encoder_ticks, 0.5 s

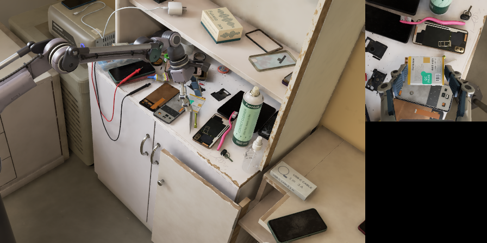R joints -41 74 108 -24 80 66, 602 400 66, 40 -18 -90, -38 -92 2, 77. Camera 467 -707 1071, 7 70 -71, 99 1 10
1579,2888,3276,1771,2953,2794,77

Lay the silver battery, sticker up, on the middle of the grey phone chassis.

1517,2889,3272,1735,3049,2998,73
